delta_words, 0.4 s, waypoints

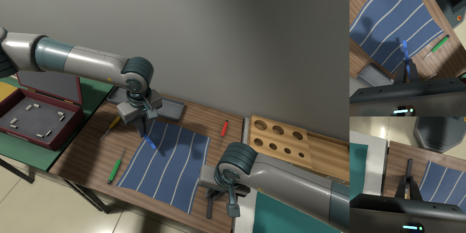R 165 627 168, 0 100 0, -97 0 23, 13. L -75 561 362, -1 100 -1, -79 -1 -61, 11. Base. Camera 639, 5 79 62, 100 -7 0

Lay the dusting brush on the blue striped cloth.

R right 1 down 3 tipaway 0 close 13 L right 120 down 15 away 23 ccw 29 close 11
